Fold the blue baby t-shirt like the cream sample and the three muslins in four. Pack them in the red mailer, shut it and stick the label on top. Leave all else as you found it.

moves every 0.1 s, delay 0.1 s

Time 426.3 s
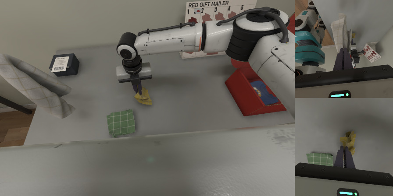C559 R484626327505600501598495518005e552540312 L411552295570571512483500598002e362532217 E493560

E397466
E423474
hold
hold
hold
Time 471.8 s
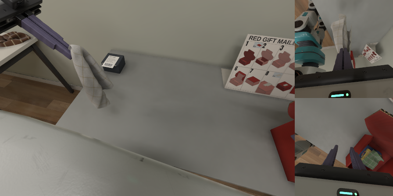C555 R622597279495600506597504525045e632532200 L445554325566573482526500597002e369534276 E518555

R469500509509491509500 L504501499501500506500
R469500510509491509500 L505502500501500505500
R469500509509491508500 L505502499501500505500
R469500509509491508500 L506502499501500505500
R469500510509491509500 L507502498502500505500
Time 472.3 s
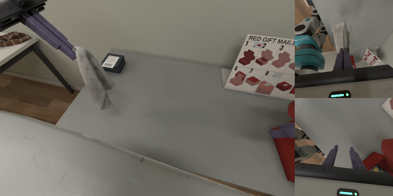C555 R605597284477595520590512543045e631533196 L448554325558580484526500597002e372540283 E518555

R469501510509491509500 L509502498502500505500
R469501510509491509500 L509503498501500505500
R469501510509491509500 L510503499501500505500
R470501511509491508500 L511503498501500505500
R470501510509491508500 L512504498501500505500e510501513
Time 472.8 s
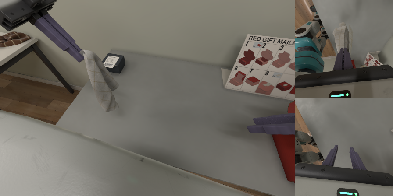C555 R586597290457585530577518562045e632535197 L453556324549586487526500597002e378544291 E518555

R469501510509491509500 L512504498502500505500e508497511
R469502511509491509500 L513504497502500505500e507495510
R470502512509491508500 L513504497501500505500e507494510
R471502512509491508500 L514504497501500505500e510493512
R471503512509491508500 L515504497501500505500e510494512
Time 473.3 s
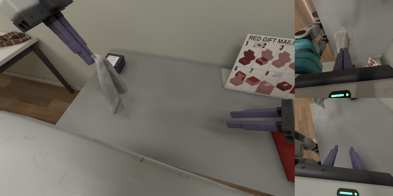C555 R571598295441573534564517575045e632536201 L459558323541590489526500597002e382542296 E518555

R471503512509491509500 L516505497502500505500e512495513
R470503512509491509500 L516505497502500504500e513496513
R471503513509491508500e498510523 L517505497501500504500e512493513
R471504514509491508500e497512525 L517505497501500505500e513490513
R471504514509491508500e495516526 L518505497501500505500e514490514
